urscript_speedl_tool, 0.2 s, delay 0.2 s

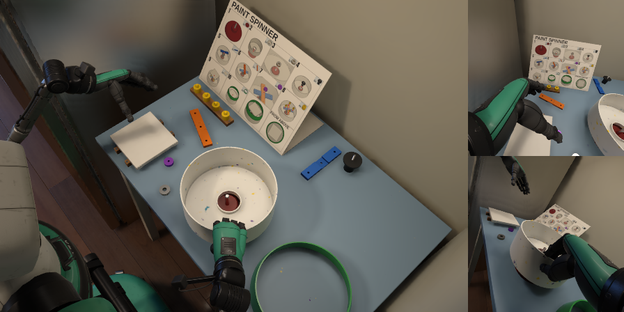R -31 964 382, -12 89 45, 7 -44 89, 0, tips 14 39 124, 21 53 126, 4 50 124, -13 51 121, -27 62 109. L -241 866 716, 61 74 -28, -42 0 -91, 96, tips 15 12 123, 21 -106 124, 4 -106 125, -13 -107 122, -28 -104 102. Base. Camera 1096, 1 85 53, 100 -1 0

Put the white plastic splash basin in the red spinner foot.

speedl(in_tool([-0.012, -0.003, -0.001, 0.01, 0.03, 0.00]), a=5) # right
rq_move(255) # right
set_thumb([0.007, 0.001, 0.003]) # right
set_index([0.000, 0.000, 0.000]) # right
set_middle([0.002, -0.005, -0.001]) # right
set_ring([-0.001, 0.005, 0.005]) # right
set_little([-0.005, -0.001, 0.001]) # right
speedl(in_tool([0.000, 0.000, 0.000, 0.00, 0.00, 0.00]), a=5) # left
rq_move(0) # left
set_thumb([0.000, 0.000, 0.000]) # left
set_index([0.000, 0.000, 0.000]) # left
set_middle([0.000, 0.000, 0.000]) # left
set_ring([0.000, 0.000, 0.000]) # left
set_little([0.000, 0.000, 0.000]) # left
set_base([0.000, 0.000, 0.00])
